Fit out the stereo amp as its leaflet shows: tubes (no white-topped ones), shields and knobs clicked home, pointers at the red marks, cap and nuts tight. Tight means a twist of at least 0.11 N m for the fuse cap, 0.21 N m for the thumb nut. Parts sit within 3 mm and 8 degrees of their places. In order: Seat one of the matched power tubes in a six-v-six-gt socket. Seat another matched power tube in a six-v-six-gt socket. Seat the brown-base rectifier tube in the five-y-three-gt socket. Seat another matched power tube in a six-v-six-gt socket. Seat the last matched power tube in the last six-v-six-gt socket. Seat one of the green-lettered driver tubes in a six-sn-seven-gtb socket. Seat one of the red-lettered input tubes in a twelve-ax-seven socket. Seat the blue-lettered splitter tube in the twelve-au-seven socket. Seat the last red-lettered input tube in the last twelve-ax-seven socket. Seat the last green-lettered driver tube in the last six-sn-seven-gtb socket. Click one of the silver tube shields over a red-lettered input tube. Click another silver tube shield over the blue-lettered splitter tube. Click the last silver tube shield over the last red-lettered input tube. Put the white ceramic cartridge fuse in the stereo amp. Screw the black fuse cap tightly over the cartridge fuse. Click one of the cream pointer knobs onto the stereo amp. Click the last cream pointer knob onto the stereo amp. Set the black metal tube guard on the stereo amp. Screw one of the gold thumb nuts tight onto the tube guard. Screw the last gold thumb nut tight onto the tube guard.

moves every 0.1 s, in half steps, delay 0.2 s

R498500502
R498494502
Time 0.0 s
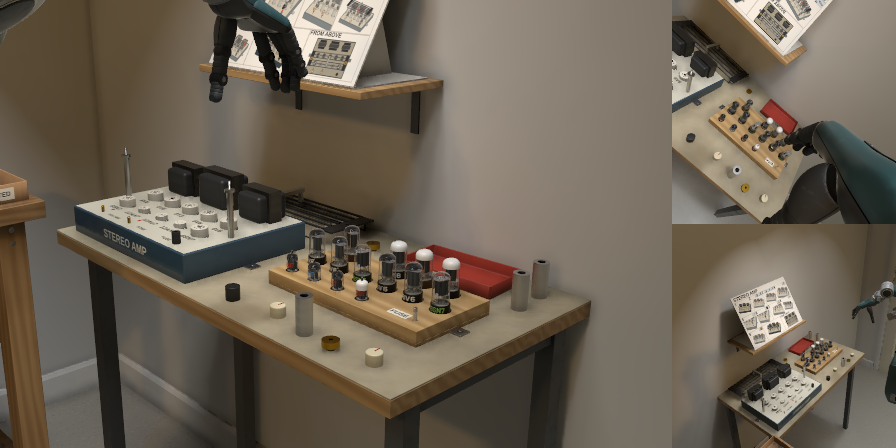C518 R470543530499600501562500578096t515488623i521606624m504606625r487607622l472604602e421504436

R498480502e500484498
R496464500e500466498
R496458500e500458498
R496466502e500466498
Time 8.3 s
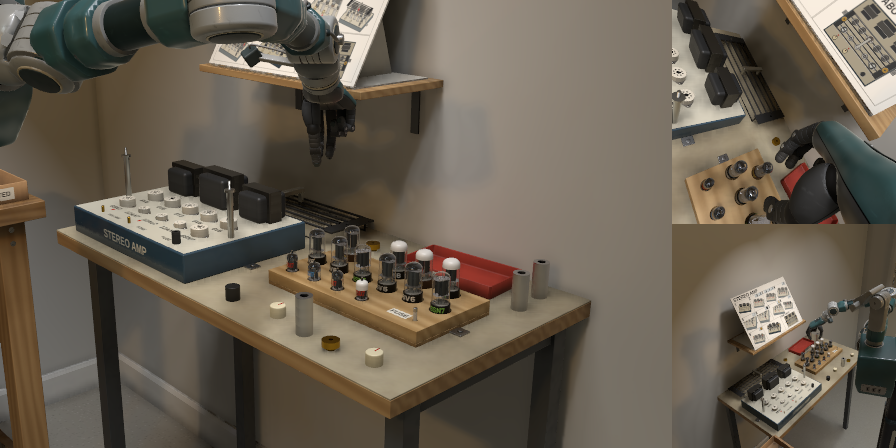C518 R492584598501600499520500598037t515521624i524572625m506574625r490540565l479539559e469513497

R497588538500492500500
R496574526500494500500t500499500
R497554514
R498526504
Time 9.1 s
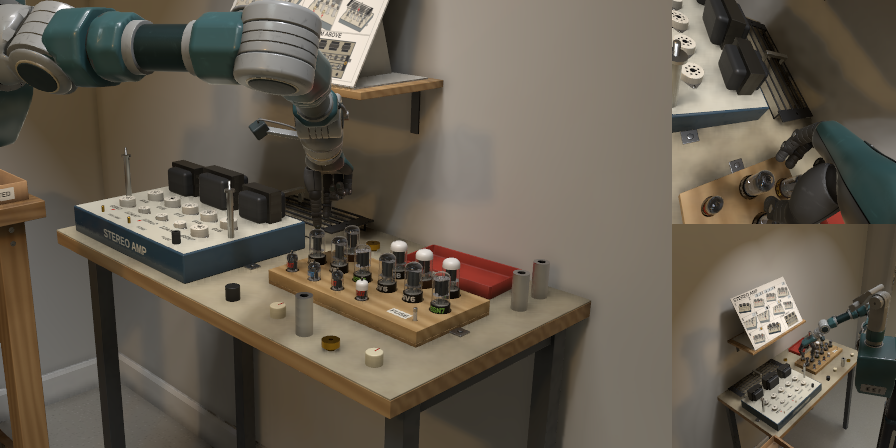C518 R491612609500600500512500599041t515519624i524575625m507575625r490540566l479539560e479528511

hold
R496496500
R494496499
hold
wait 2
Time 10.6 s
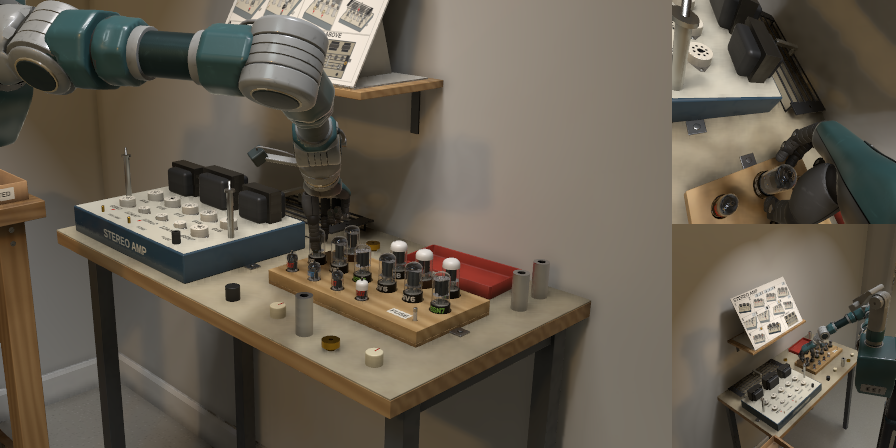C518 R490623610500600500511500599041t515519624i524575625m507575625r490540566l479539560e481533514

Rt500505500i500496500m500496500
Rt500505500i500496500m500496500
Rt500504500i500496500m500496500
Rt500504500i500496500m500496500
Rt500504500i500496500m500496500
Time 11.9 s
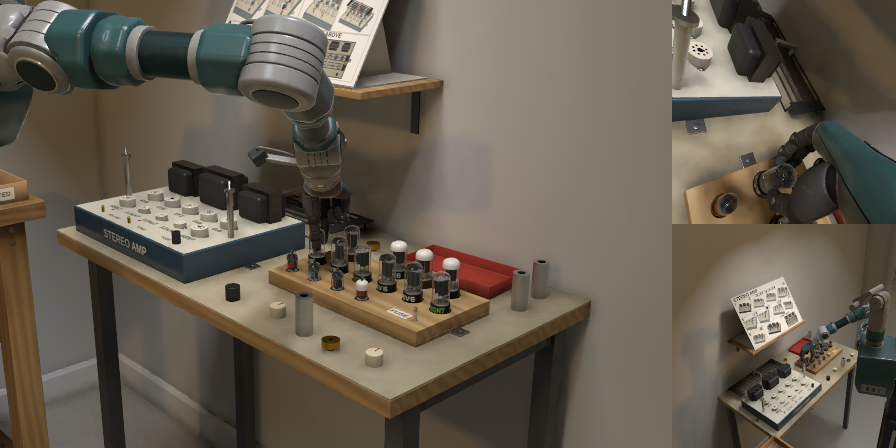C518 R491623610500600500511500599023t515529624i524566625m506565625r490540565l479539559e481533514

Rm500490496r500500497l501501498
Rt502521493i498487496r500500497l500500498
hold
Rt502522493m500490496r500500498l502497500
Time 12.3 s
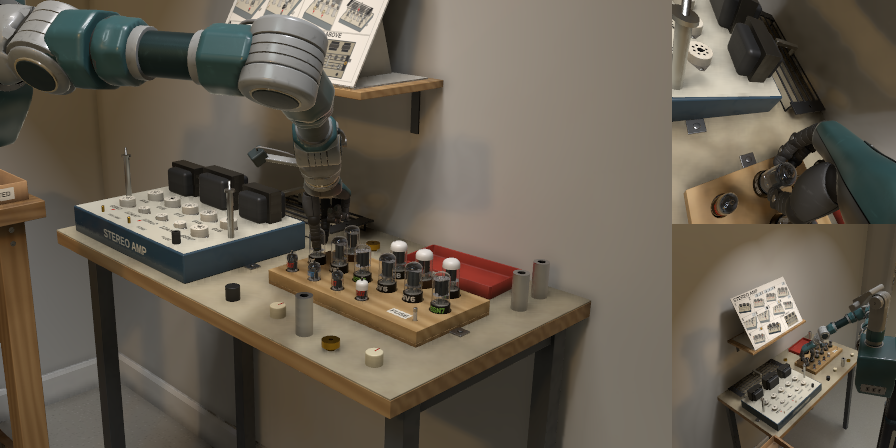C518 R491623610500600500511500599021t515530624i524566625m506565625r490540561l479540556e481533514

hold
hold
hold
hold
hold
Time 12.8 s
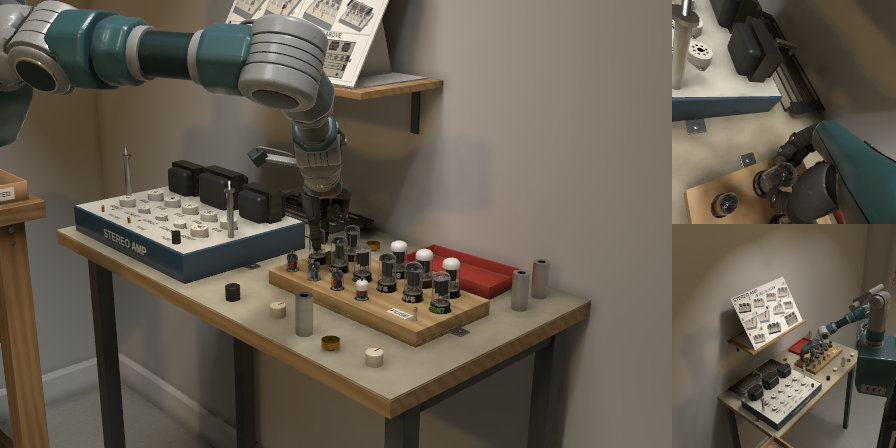C518 R491623610500600500511500599021t515529624i524566625m506565625r491540559l480537555e481533514

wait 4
R496474500
R492446503
R473428514500498500500
R450424526500496502500
R430434540500494504500
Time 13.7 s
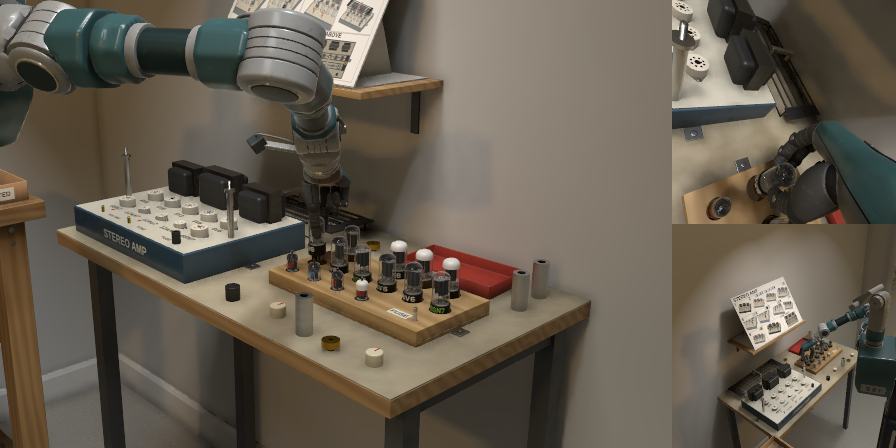C518 R490615610500600500511500599021t515529624i524566625m506565625r491540559l480537555e480531513

R420450549500494504500
R413462555502494504500
R413466559502492502500
R413472561500492502500
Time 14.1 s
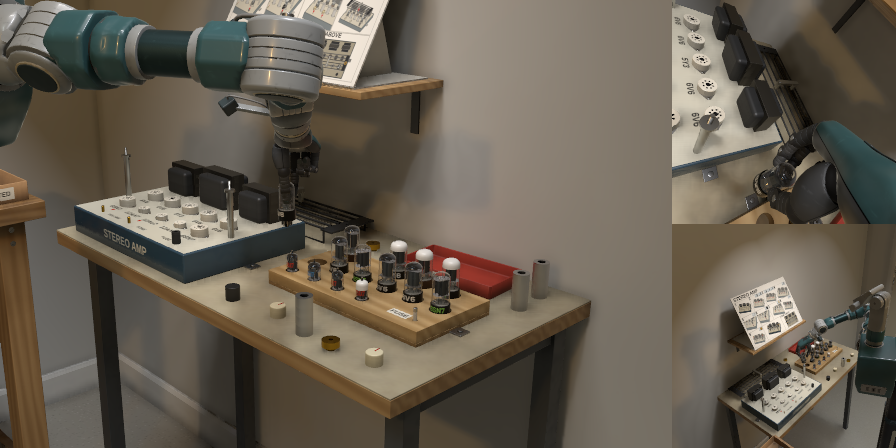C518 R475603619498600500507500600021t515529624i524566625m506565625r491540559l480537555e481532514

R414476563500494502500
R416480567500494502500e513552583
R416480569500494500500e508552593
R418484571500494500500e499554602
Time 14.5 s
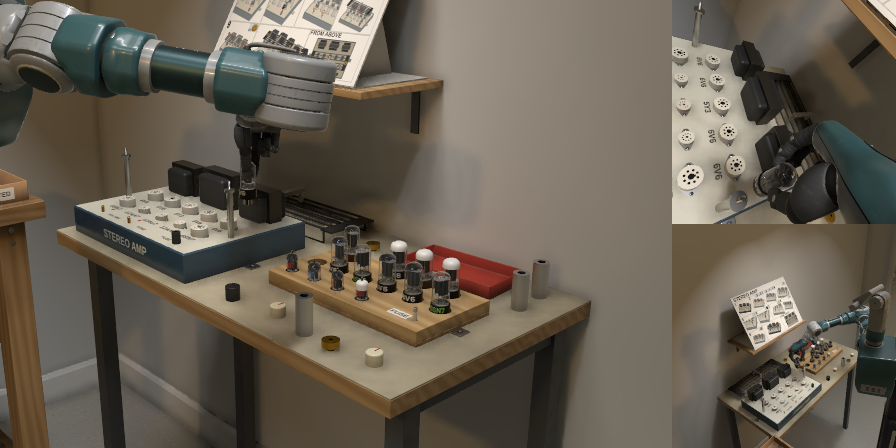C518 R457597633496600500502500600021t515529624i524566625m506565625r491540559l480537555e484543527

R418488571500494500500e493550602
R420490573502494498500
R421492576502494498500
R421494576500494498500
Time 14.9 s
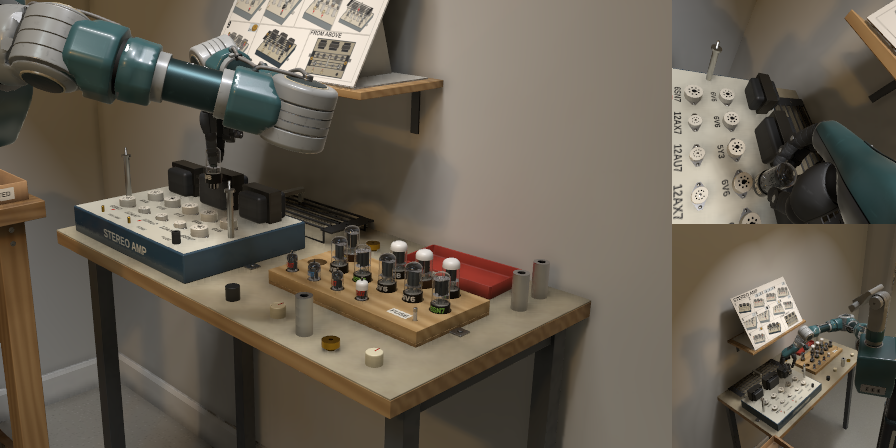C518 R439594648497600500497500600021t515529624i524566625m506565625r491540559l480537555e484555549

R421494576500494498500
R423496576500494498500
R425500576
R425506576502496498500e450506588
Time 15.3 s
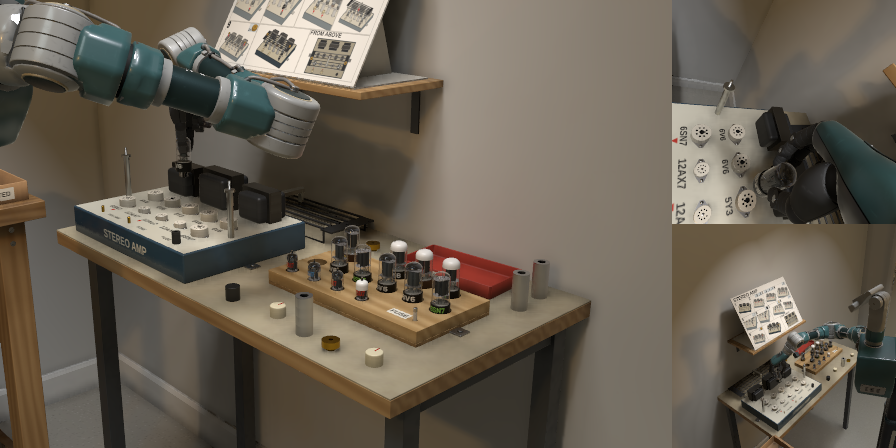C518 R422592665498600500493500600021t515529624i524566625m506565625r491540559l480537555e477562573

R430512570502494498500
R447520552
R467528529
R487520513
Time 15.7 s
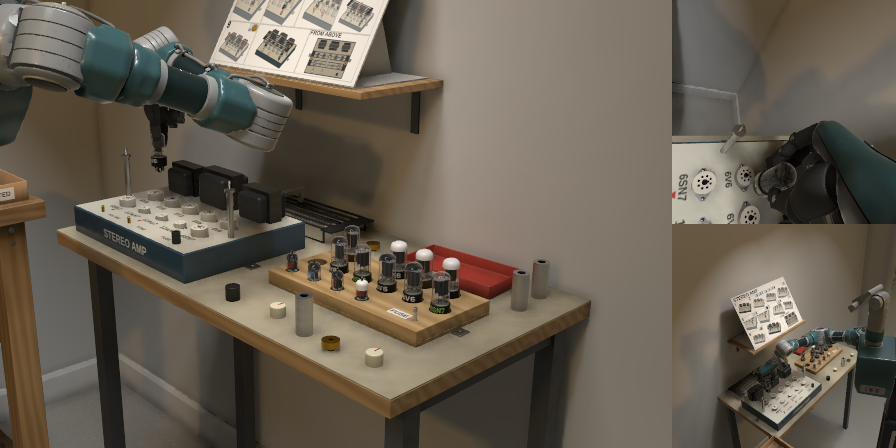C518 R407594680500600500489500599021t515529624i524566625m506565625r491540559l480537555e466564593

R494508501
hold
hold
R500516502502500500500
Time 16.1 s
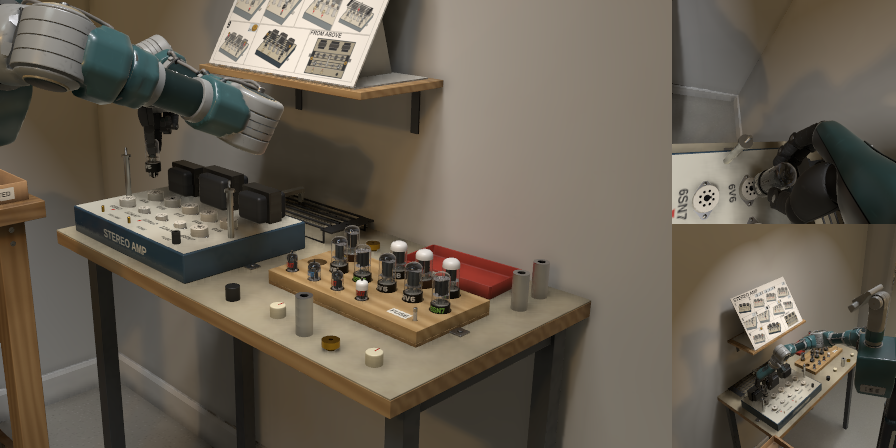C518 R405598683499600500489500599021t515529624i524566625m506565625r491540559l480537555e462566597

R502534502504500500500
R500536500
R498528498
R496516500
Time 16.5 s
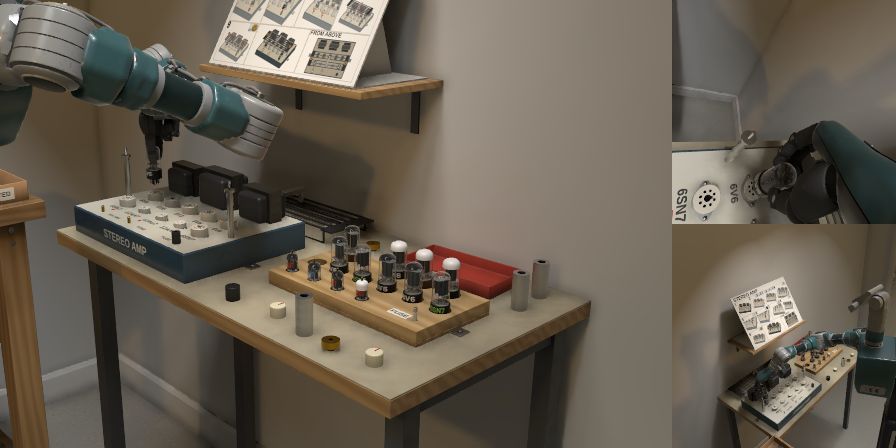C518 R405601683499600501489499599021t515529624i524566625m506565625r491540559l480537555e462568595

R498508500
R498504500
R498504498
hold
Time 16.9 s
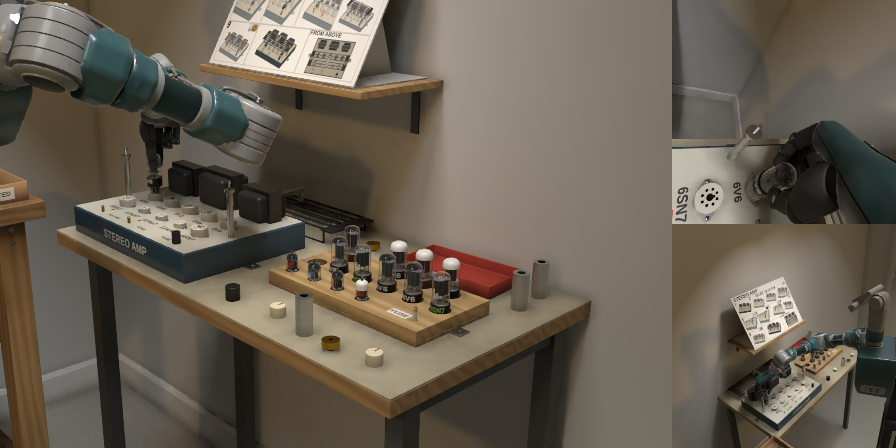C518 R405606684499600502489498599021t515529624i524566625m506565625r491540559l480537555e462570594

R496502498
hold
R498504498
hold
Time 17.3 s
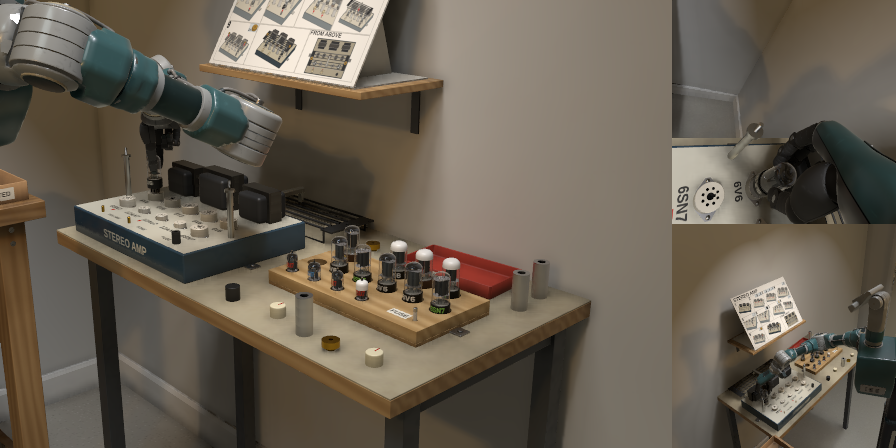C518 R405607683499600502489498599021t515529624i524566625m506565625r491540559l480537555e462571594

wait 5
R496500498
hold
hold
hold
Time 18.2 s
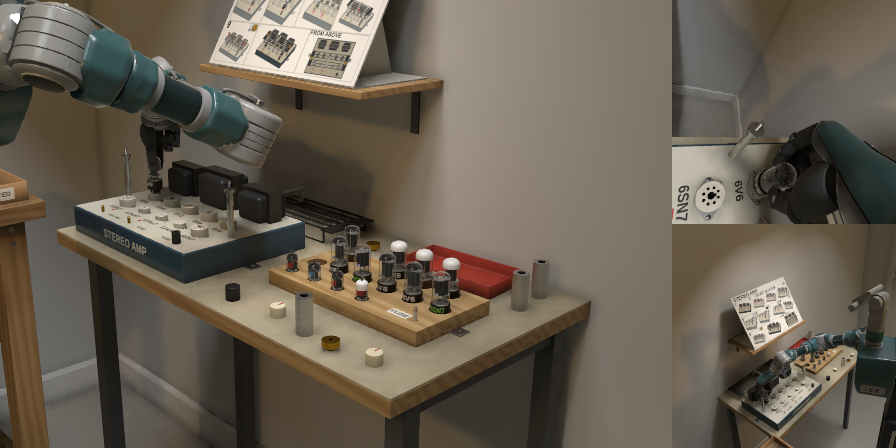C518 R405607683499600502489498599021t515529624i524566625m506565625r491540559l480537555e462571594

R498502498t501510498i499496499m500496499r499500506l499502504
R498506498t502521494i498490498m500491497r499501503l499502502
R498508498t503531487i497485495m499486494r500502499l500501500
R498508500r500500497l501500497
R498510500t503531488i498483495m499485494r500500497l501501497
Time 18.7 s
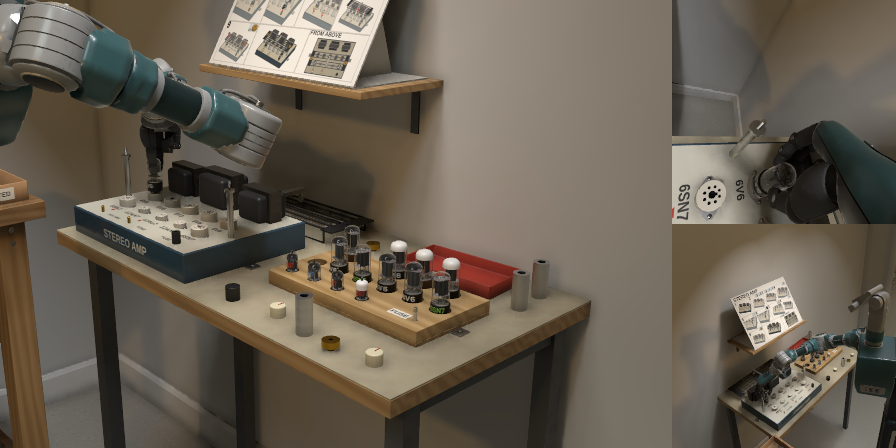C518 R405608683499600502489498599021t515530624i524567626m506565625r490540562l479539558e462571593

R498510498t503530488i498482494r500501497l500501498
R498512498t504533486i497481494m500483493r500501497l500500498
R498516498498500500500t504535484i497480493m500483492l500501498
R498520498r500501498
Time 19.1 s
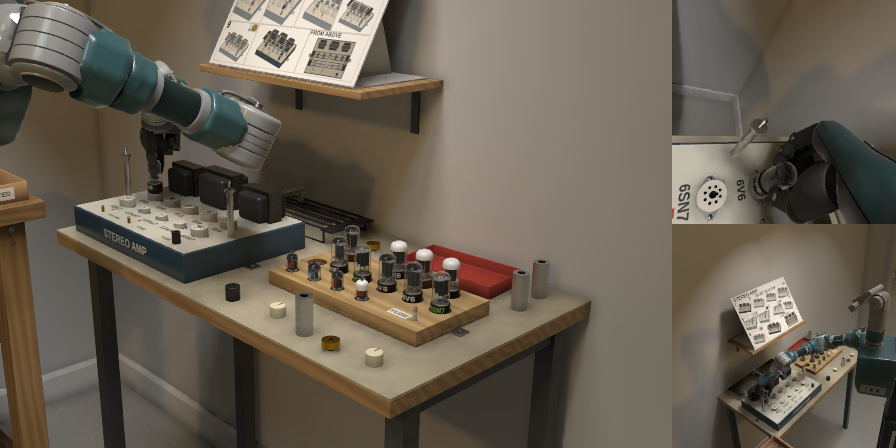C518 R405609683499600503489497599020t515531624i525566625m505565625r490541558l479539554e461572593

R498524498l500501499
R498526498
Ri496482494m501483493r499501499l500501499
hold
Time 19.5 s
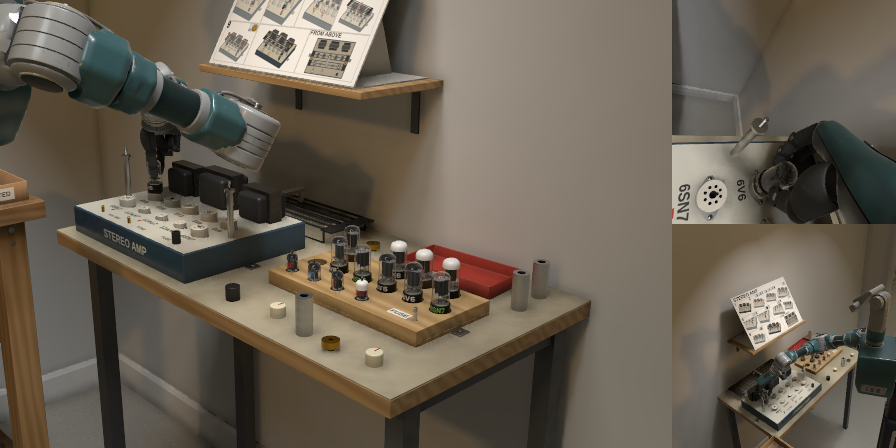C518 R405609683499600503489497599019t515531624i525566625m505564624r490542556l479540552e461572593

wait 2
R496512496t502519494i498491498m500491497
R496504496t500501500i500499500m500499500
R496502498t500499500i500501500m500501500
R496498496t500499500i500501500
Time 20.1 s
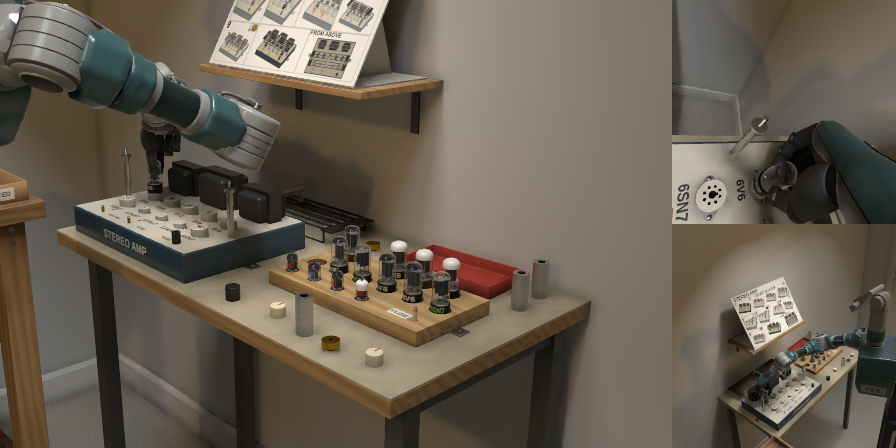C518 R405609683499600503489497599020t515531624i525566625m506565625r490543556l478541551e461572593

R496484496t500499500i500502500m500502500
R496468498t500498500i500502500m500502500
R496456498t500492500i499507500m500508500r500498504l500499502e507476509
R498452498i499506500m500508500r500499504l501498505
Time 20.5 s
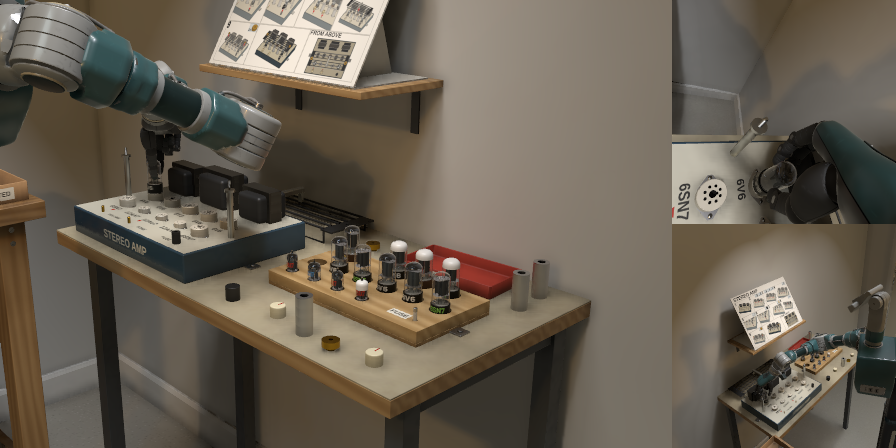C518 R405608683499600501489498599025t515528624i526569626m506567625r490543556l478541551e461572594

R498458500i499502500m500505500r500498507
R498466502i499499500m500499500
R496480500m500498500r500501503l500500502
Rr500500502l500500502
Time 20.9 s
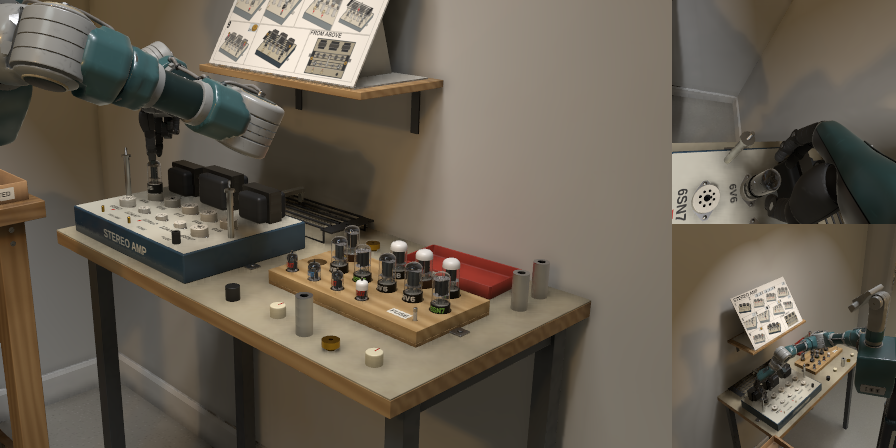C518 R405599683499600502489498599039t515521624i525574626m506575625r490541561l479539556e463567595

Rr500500502
Rl500500502
Rr500500502
R496500502l501500501
R494500503 B499498500
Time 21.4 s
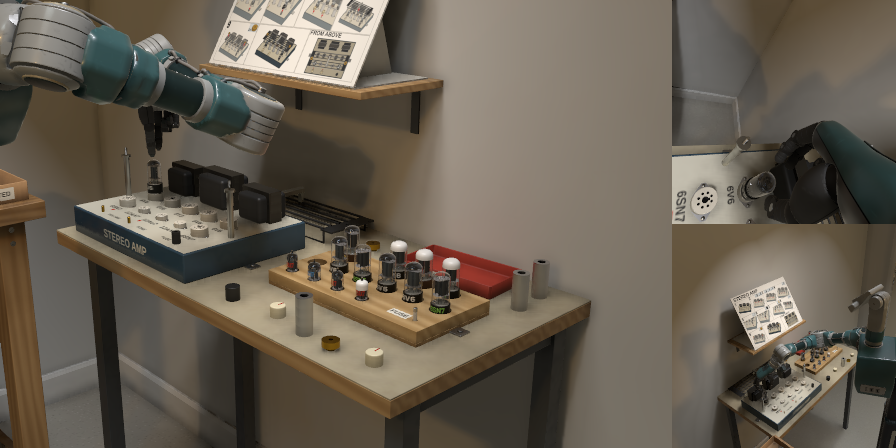C518 R405597683499600502489498599038t515520624i524573626m506573625r490541565l478539559e463566596

R491500507 B498496500
R489500507 B497493500
R487498509 B497492500
R485498513 B496491500
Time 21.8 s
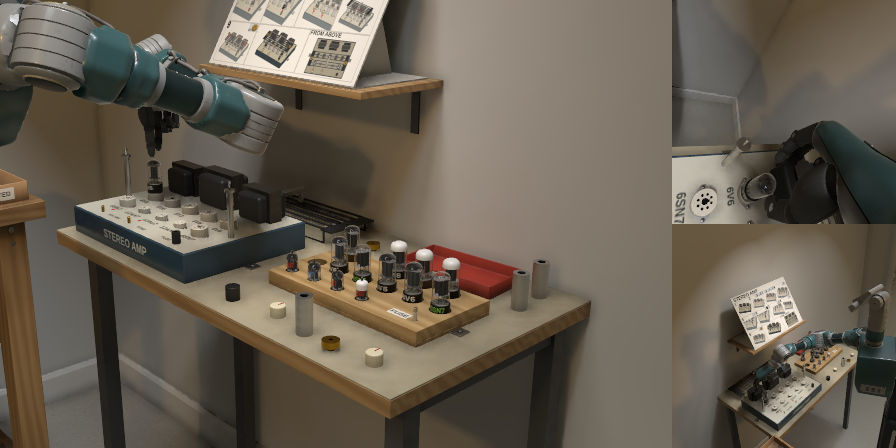C518 R405597684499600501489498599038t515520624i524573626m506573625r490541566l479539560e462566596

R481500516 B496490500
R478500518 B495488500
R478500518 B495487500
R478500520 B494487500
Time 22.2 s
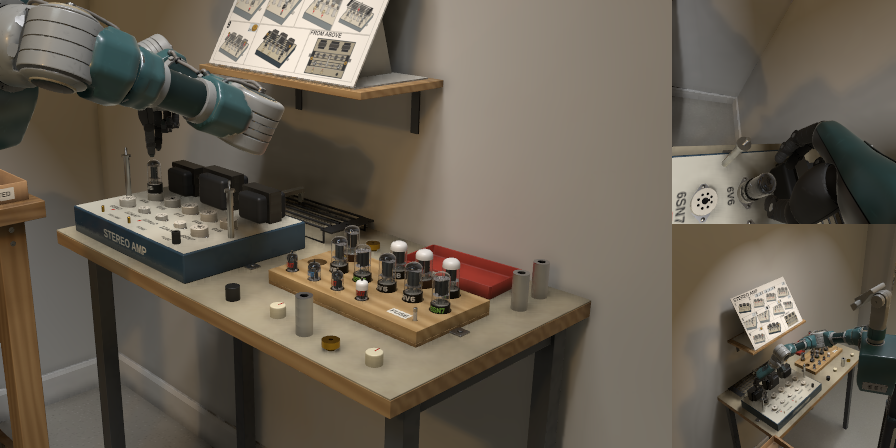C518 R405597683499600501489498599038t515520624i524573626m506573625r490541566l479539560e463566596

R476498522 B494486500
R474498524 B493485500
R476500522 B494485500
R478500522 B494485500
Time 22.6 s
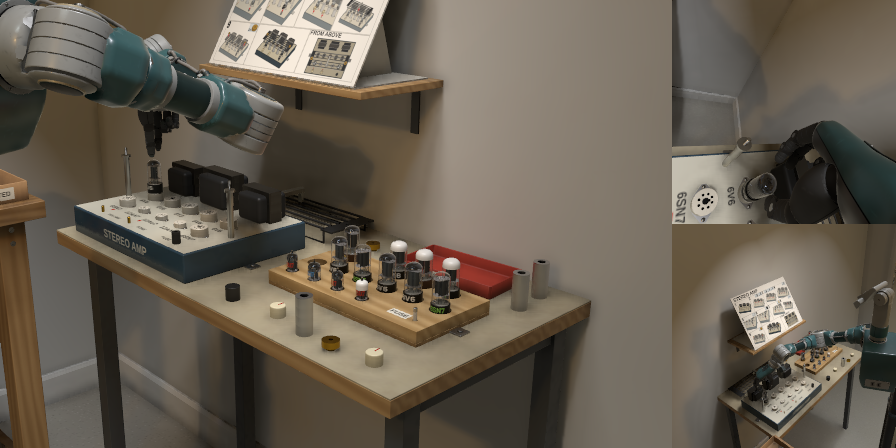C518 R405597683499600501489499599038t515520624i524573626m506573625r490541566l479539560e462566596

R476500522 B494485500
R476500522 B493486500
R476498520 B494486500
R476498520 B494487500
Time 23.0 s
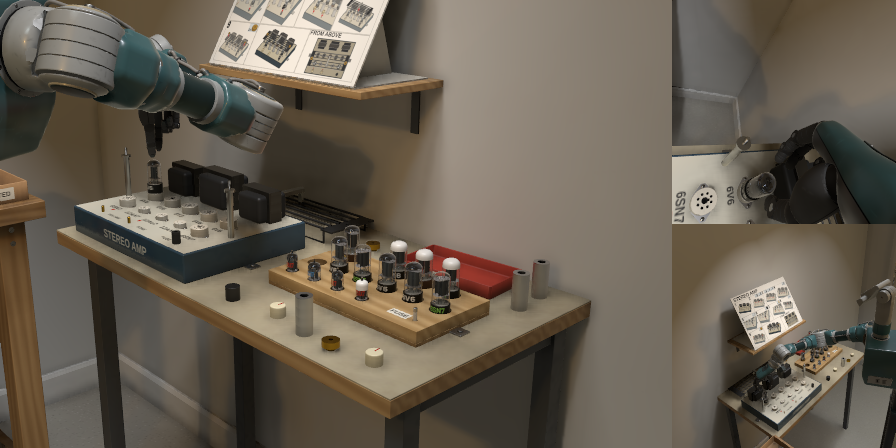C518 R405597683499600501489499599038t515520624i524573626m506573625r490541566l479539560e462566596

R478500518 B495488500
R481500516 B495489500
R483498515e487492513 B496490500
R485500513e489492511 B496491500
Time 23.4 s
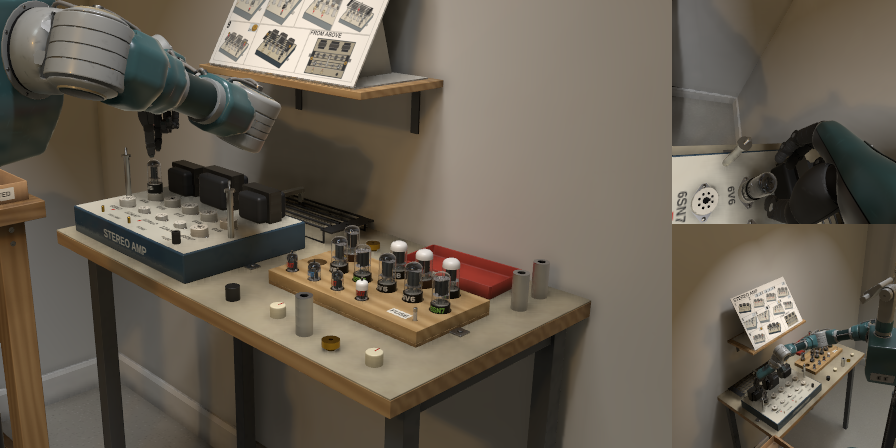C518 R404597683499600502489498599038t515520624i524573626m506573625r490541566l479539560e461565595

R489500509 B497493500
R489498507 B498495500
R492498505 B499496500
R494500503
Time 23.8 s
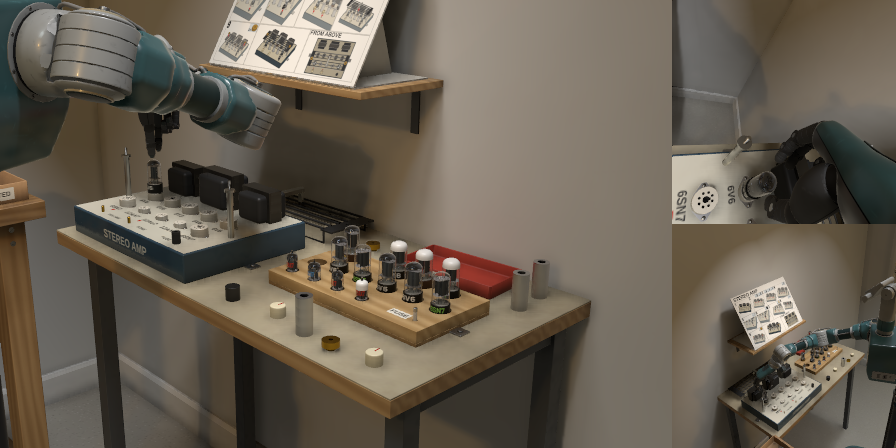C518 R405597683499600502489498599038t515520624i524573626m506573625r490541566l479539560e461564594

hold
hold
hold
R507478491500502500500t500498500i500502500m500501500
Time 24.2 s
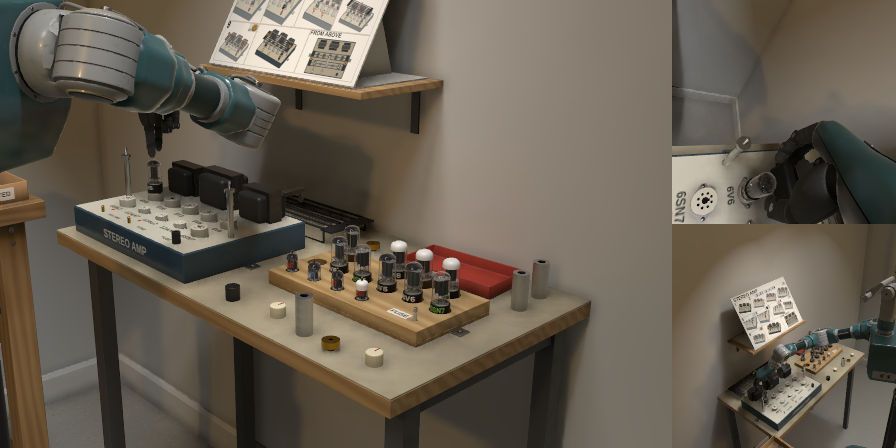C518 R405597683499600502489498599038t515520624i524573626m506573625r490541566l479539560e461563594

R522460478500504498500
R544462458500508496500t500499500
R561478439498510496500m500501500
R572490432498512496500
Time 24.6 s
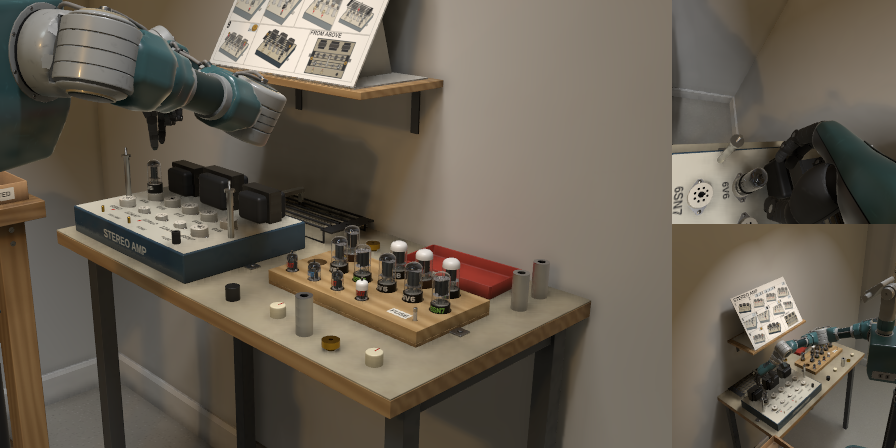C518 R408592680500600502491498600041t515519624i524575626m506574625r490541566l479539560e464562593

R576500430498514496500e565504441
R574506430498514496500e564502437
R574508430499514494500
R574510430499514494500
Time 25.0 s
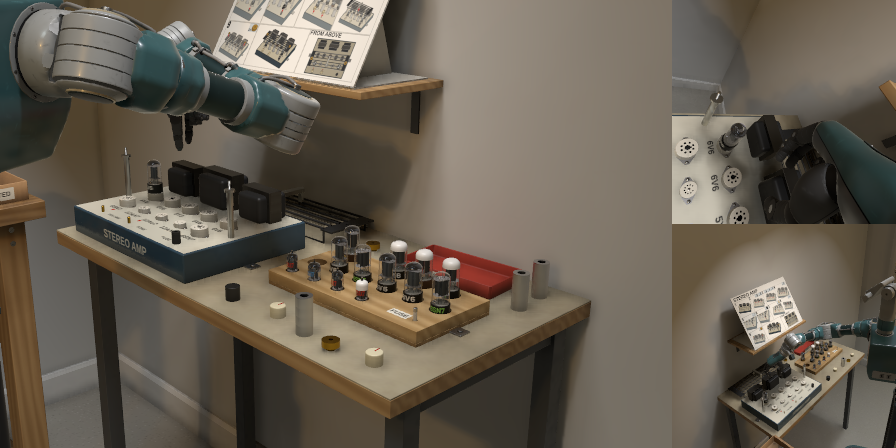C518 R425590666503600502501498600041t515519624i524575626m506575625r490541566l479539560e477563583

R572510430498514496500
R572512430496512496500
R574512432496512496500
R574512432498514496500e543486417
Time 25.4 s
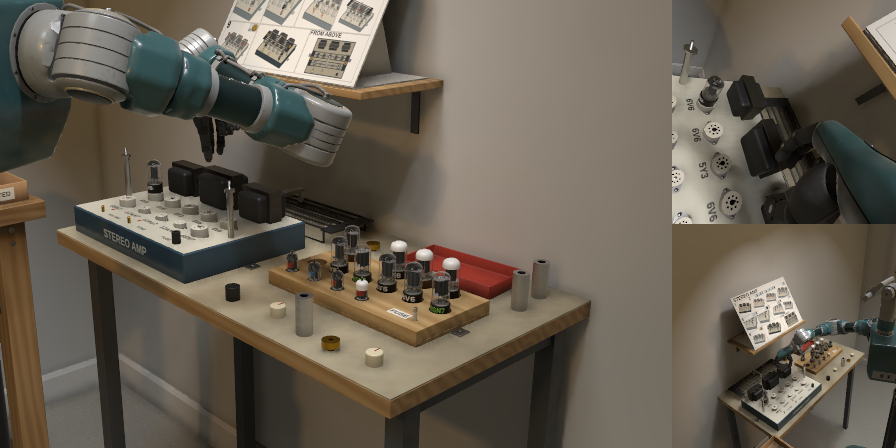C518 R441592652506600501511498599041t515519624i524575626m506575625r490541566l479539560e489564568

R572510432499514494500
R572512432499512494500
R572512432498512496500
R574512432496514496500
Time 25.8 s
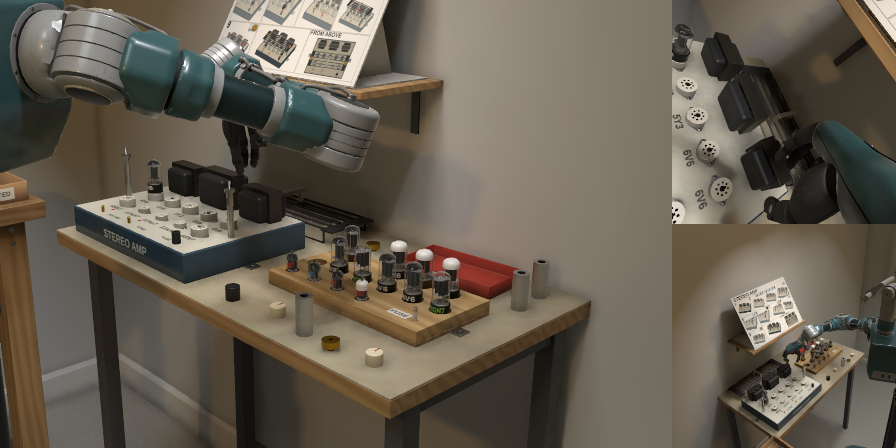C518 R458595637510600499521499598041t515519624i524575626m506575625r490541566l479539560e499561550

R574514432496514496500
R572514432498512496500
R572516432498514496500
R572516432498514496500
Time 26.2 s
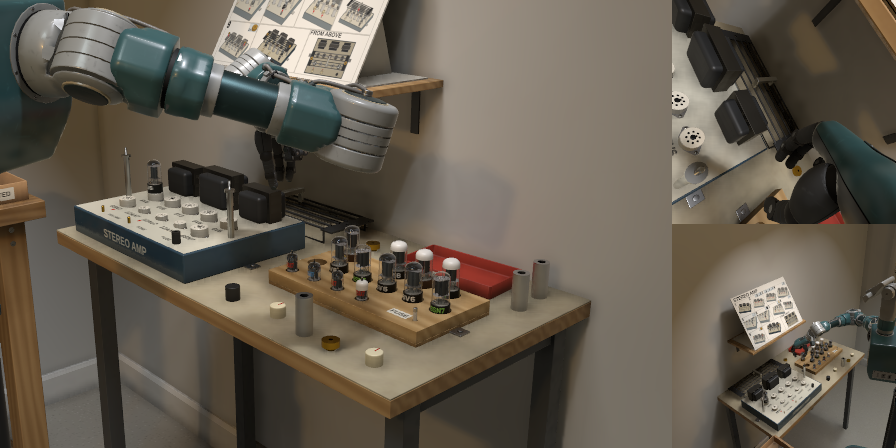C518 R475598623512599497530499595041t515519624i524575626m506575625r490541566l479539560e504557531

R574518434496514496500
R570522436496512496500
R563528441498510496500
R546532456498508496500
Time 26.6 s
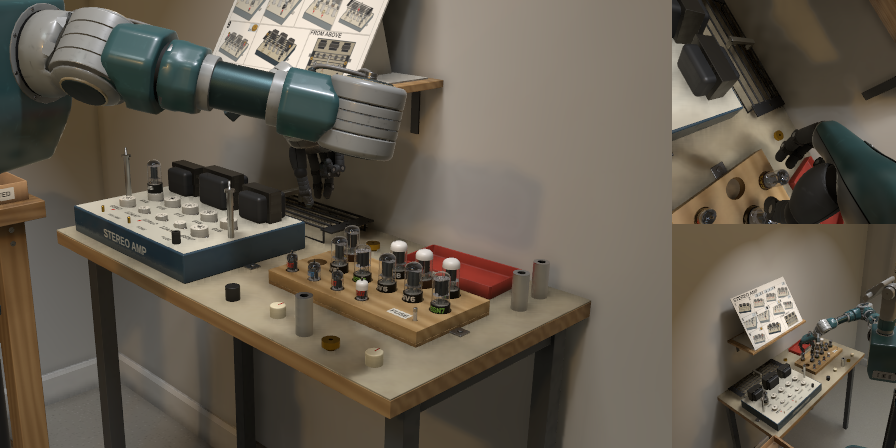C518 R492603608514599494540500592041t515519624i524575626m506575625r490541566l479539560e505549512

R528532472498506498500
R509520489
hold
R498500500
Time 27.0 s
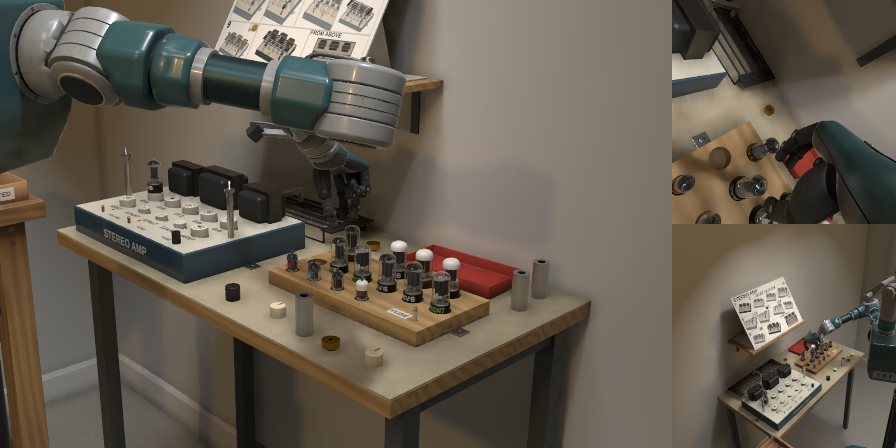C518 R501609600515599492545500590041t515519624i524575626m506575625r490541566l479539560e504543503

hold
R496502498
R492514497500500498500
R492528495500502498500
R492540495
